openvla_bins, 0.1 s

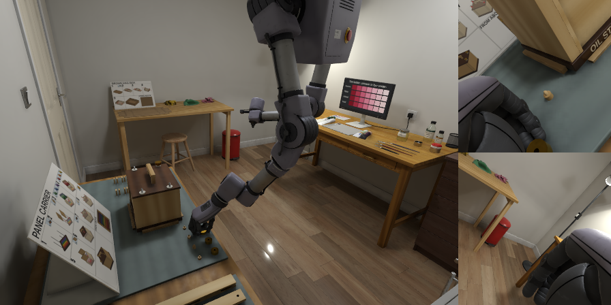R 145 -172 1533, 2 75 66, 8 -66 75, 12, tips 15 34 124, 22 60 125, 5 61 126, -11 40 66, -27 38 60. L -100 294 949, -2 92 39, 98 -6 20, 23, tips 15 -27 124, 22 -64 126, 5 -65 125, -11 -40 66, -27 -37 59. Base. Camera 669, 2 -92 -39

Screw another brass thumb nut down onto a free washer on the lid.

128 128 128 128 128 128 32 128 128 128 128 128 128 128 128 128 128 128 128 128 128 128 128 128 128 128 128 128 16 128 129 128 128 127 128 128 129 128 128 128 128 128 128 128 128 128 128
